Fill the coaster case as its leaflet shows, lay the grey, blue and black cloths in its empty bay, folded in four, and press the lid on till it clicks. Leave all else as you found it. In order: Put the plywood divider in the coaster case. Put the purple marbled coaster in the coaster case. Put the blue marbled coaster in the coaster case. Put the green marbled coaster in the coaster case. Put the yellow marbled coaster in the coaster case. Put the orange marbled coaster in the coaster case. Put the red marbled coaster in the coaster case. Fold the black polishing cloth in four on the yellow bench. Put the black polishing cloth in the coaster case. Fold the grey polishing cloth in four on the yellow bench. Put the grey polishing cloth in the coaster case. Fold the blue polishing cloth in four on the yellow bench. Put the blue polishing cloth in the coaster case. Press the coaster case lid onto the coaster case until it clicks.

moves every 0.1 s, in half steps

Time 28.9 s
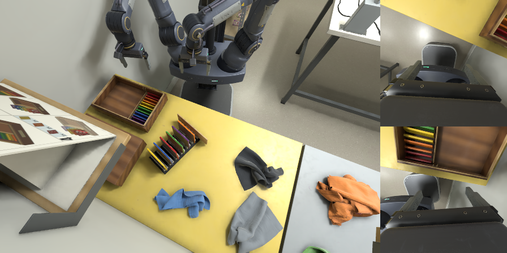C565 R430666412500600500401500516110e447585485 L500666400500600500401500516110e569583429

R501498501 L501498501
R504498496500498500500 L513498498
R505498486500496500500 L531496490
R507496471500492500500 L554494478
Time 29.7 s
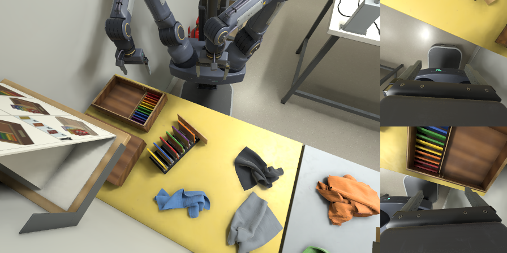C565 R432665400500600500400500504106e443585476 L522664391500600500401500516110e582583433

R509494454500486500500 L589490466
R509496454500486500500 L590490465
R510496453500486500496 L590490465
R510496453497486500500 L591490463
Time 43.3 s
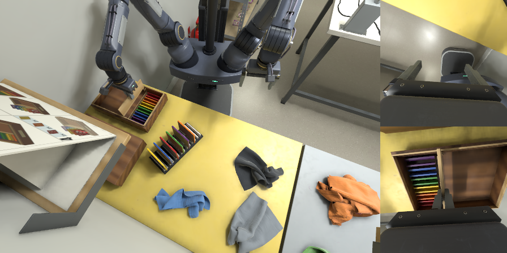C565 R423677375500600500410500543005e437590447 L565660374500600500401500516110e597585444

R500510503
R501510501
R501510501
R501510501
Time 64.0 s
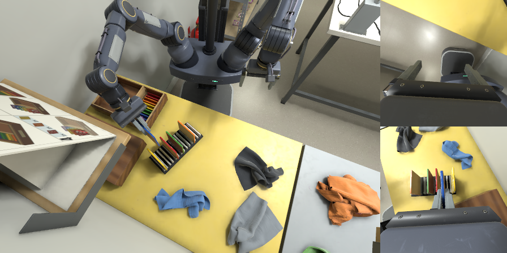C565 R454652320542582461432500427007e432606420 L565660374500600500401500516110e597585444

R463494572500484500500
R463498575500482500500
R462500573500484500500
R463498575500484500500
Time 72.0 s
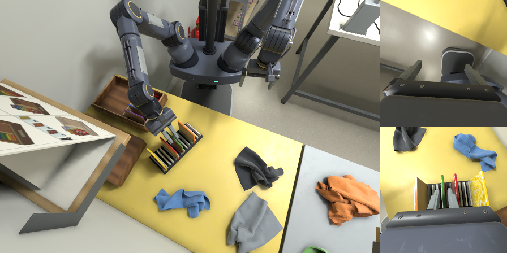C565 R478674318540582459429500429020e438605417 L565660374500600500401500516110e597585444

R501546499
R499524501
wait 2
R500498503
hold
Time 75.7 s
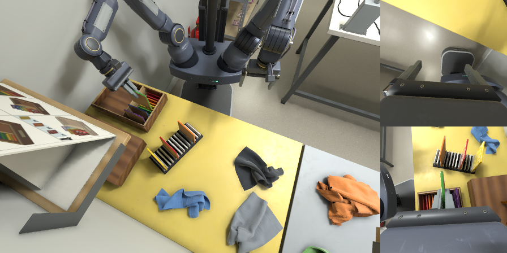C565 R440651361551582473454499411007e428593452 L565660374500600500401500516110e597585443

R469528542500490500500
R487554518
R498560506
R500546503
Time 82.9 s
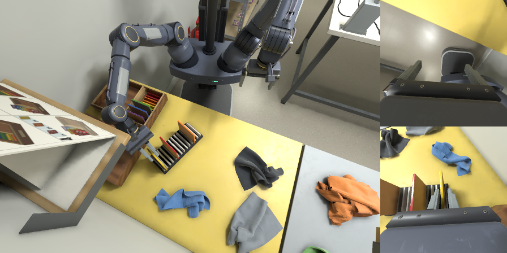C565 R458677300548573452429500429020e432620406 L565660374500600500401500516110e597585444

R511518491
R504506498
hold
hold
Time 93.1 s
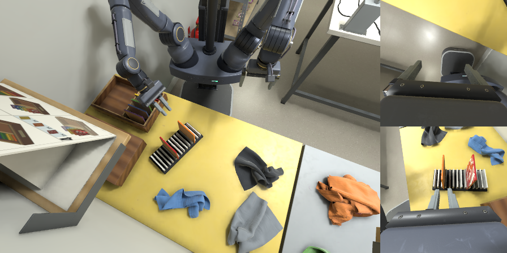C565 R471666347554573458438500422020e431594443 L565660374500600500401500516110e597585443

R565498448500514500500
R563504449500514500500
R555512453500512500500
R547534462
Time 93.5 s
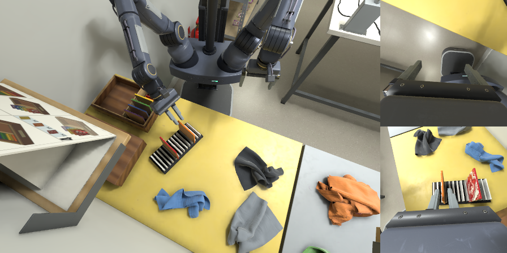C565 R485667335548574453430500429020e436595433 L565660374500600500401500516110e597585444

R531554471
R519558482499502499500
R511542491
R504522498
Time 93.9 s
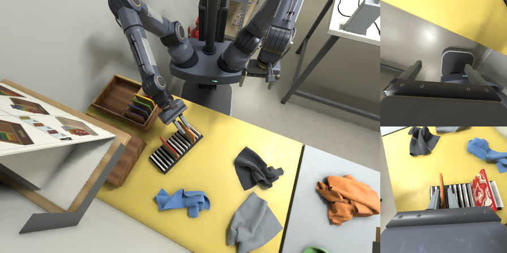C565 R490678330548573452429500430020e437599424 L565660374500600500401500516110e597585444

hold
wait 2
R500498503500500500494
hold
hold
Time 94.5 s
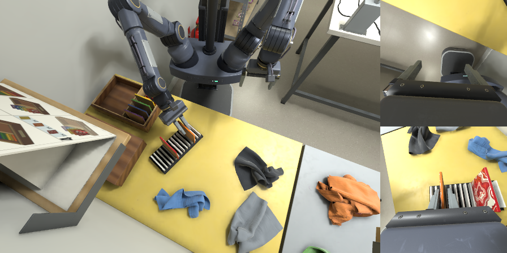C565 R490679330548573451429500430014e437600424 L565660374500600500401500516110e597585444

R501500501499500501495
hold
R501498501500500500497
hold
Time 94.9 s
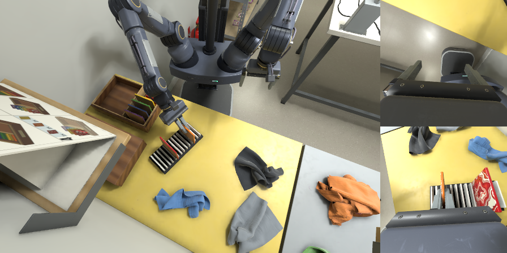C565 R491679330548573451429500430007e438600424 L565660374500600500401500516110e597585444

hold
hold
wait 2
R499482501
R499464501
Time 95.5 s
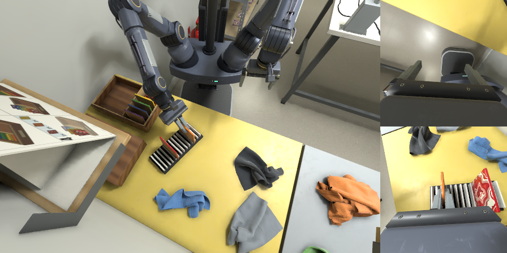C565 R490677330548573452429500430007e438600424 L565660374500600500401500516110e597585444

R495444506
R488432513
R480428522
R475428528
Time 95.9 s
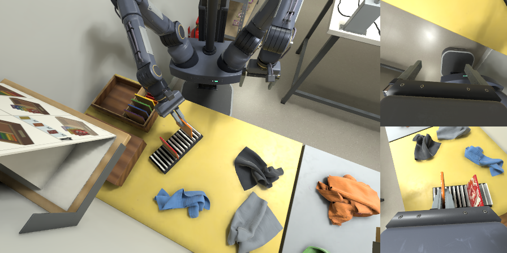C565 R488665332548573451429500430007e438595431 L565660374500600500401500516110e597585444

R471432533
R470436534
R464448538500496500500
R459466544500492500500
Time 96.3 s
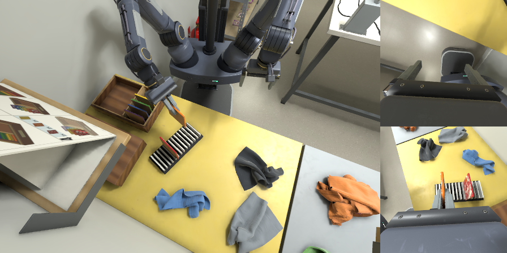C565 R480652340549573452430500429007e437591442 L565660374500600500401500516110e597585444

R452482551500488500500
R450492557500486500500
R447498560500486500500
R446500561500486500500
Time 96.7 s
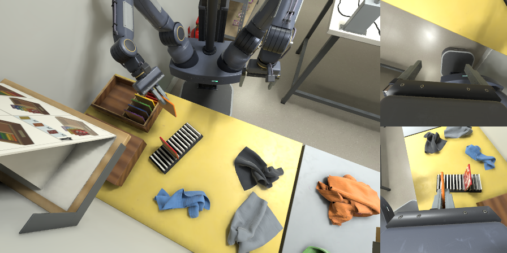C565 R471651350552573456436500423007e435589452 L565660374500600500401500516110e597585443

R447500560500486500500
R447500557500484500500
R447498557500484500500
R446498559500486500500
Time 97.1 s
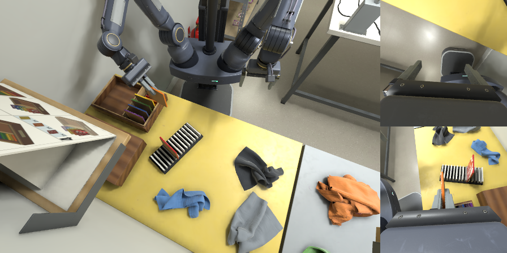C565 R459651363557573463446500416007e435588460 L565660374500600500401500516110e597585443

R448498558500486500500
R446500561500486500500
R447500560500486500500
R449504554501486501500
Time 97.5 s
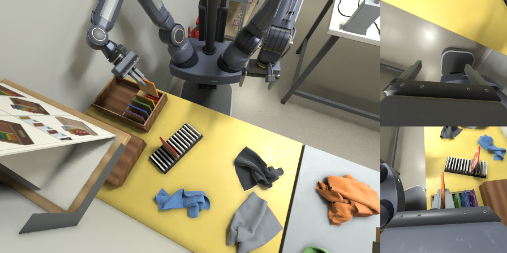C565 R447651376561573468454499411007e437587465 L565660374500600500401500516110e597585443

R467528535
R487556515500496500500
R499560504
R501546501
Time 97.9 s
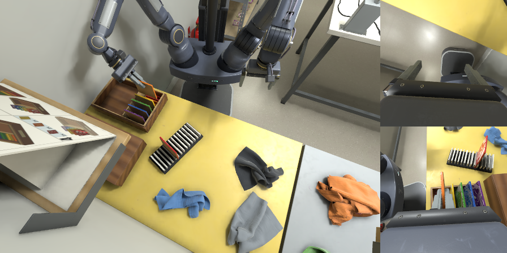C565 R444661378562573470457500410007e435588463 L565660374500600500401500516110e597585443

R501522501
hold
R500498503
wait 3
R501500501
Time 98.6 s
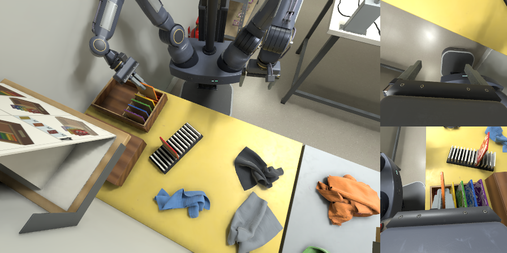C565 R444663378561573470457500410007e434588463 L565660374500600500401500516110e597585443

R501504501
R501508501
R500510500
R499510501
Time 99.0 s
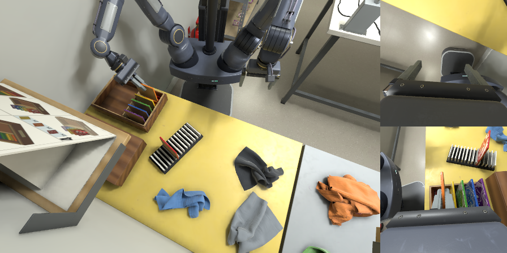C565 R444665378561573470457500410007e433589462 L565660374500600500401500516110e597585443

R500510503
R503510503
R501510501
R501510501
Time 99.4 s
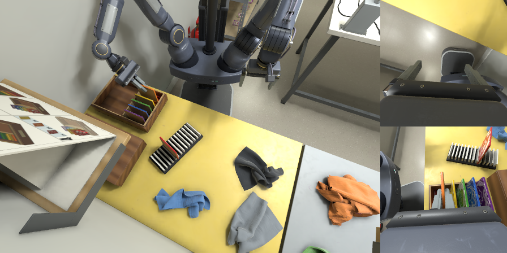C565 R444667378562573470457500410007e433589461 L565660374500600500401500516110e597585443

R500510503
R500510503
R499510501
R501510501
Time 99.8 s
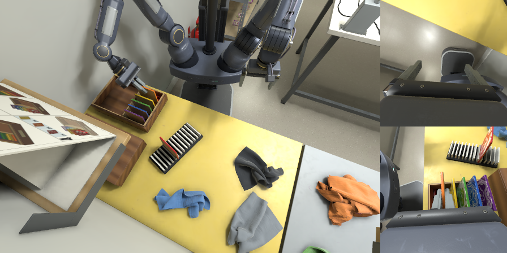C565 R444670378562573470457500410007e432589460 L565660374500600500401500516110e597585443

R501510501
R501510501
R500510503
R500510503
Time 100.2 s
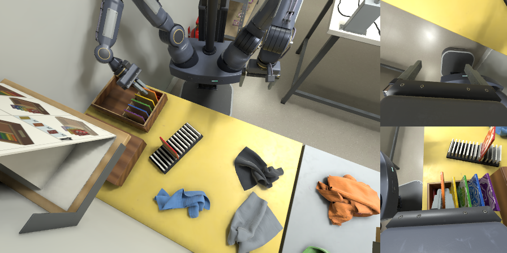C565 R444673378561573470457500410007e431590459 L565660374500600500401500516110e597585443

R500510503
R501510501
R500510500
R500510500
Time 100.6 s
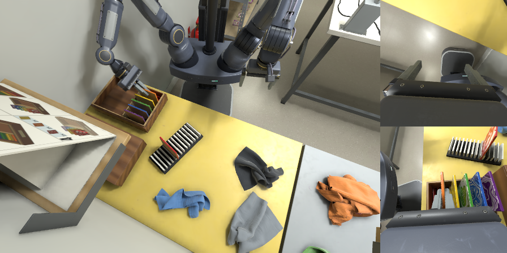C565 R444675378562573471457500410007e430591458 L565660374500600500401500516110e597585443

R499510501
R500510503
R500510503
R501510501
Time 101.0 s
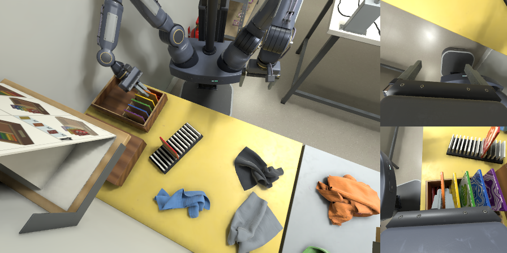C565 R444677378562573470457500410007e429591458 L565660374500600500401500516110e597585443

R500510500
R500510500
R499510501
R500506503
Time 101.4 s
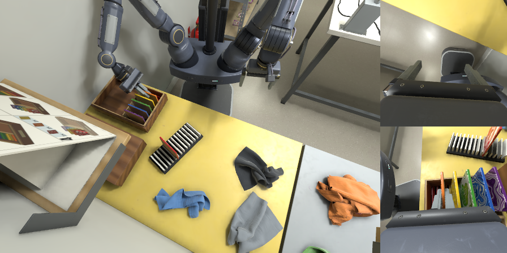C565 R444679378562573471457500410007e428592457 L565660374500600500401500516110e597585443

R500498503
hold
hold
hold
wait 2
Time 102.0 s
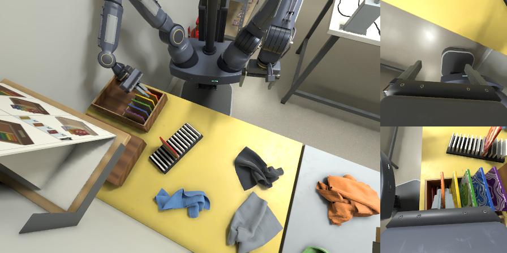C565 R444679378562573470457500410007e429592457 L565660374500600500401500516110e597585443

hold
R500498500501500501513
hold
hold
hold
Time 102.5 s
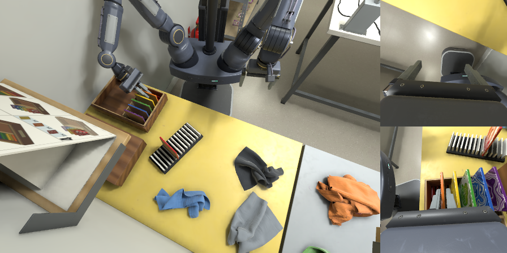C565 R444679378561573471457500410012e429592457 L565660374500600500401500516110e597585443

hold
hold
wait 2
R500484503
R500464503
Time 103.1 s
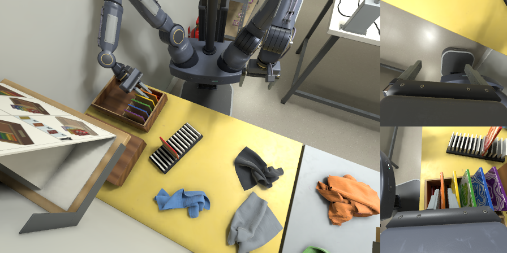C565 R444679378561574471457500410020e429591457 L565660374500600500401500516110e597585443

R501440501
R505430497
R512448471499504499500
R523476443499508499500
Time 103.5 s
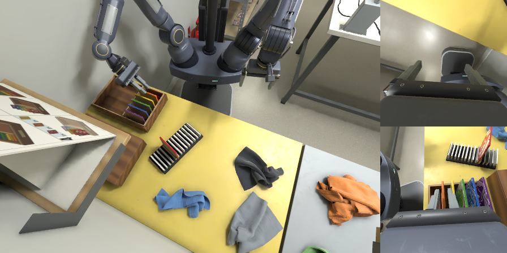C565 R445667376561574470456500410020e432589460 L565660374500600500401500516110e597585443

R528496426501512499500
R531498423500512500500
R529498425500512500500
R529496425497514500500
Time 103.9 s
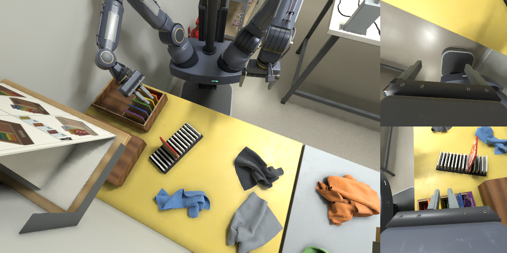C565 R451666361559573466449501414020e430592452 L565660374500600500401500516110e597585443

R531498423497514500500
R531498423500512500500
R528498423500512500500
R528496423500514500500
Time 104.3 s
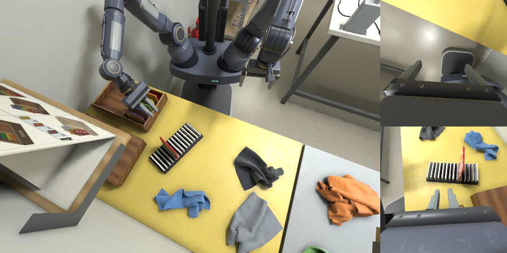C565 R457666344555573461442500419020e429596441 L565660374500600500401500516110e597585443

R529496425497514500500
R529498425497514500500
R528498426500512500500
R529498425500512500500
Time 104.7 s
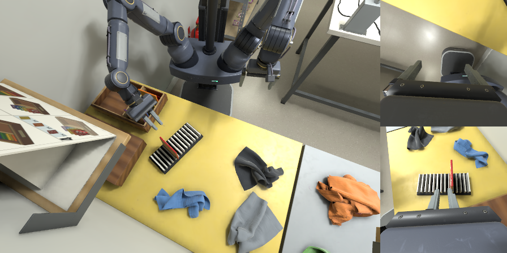C565 R463666329552573455434500425020e432599429 L565660374500600500401500516110e597585444

R530502427500512500500
R529514434497510500500
R530536451497506500500
R526554467
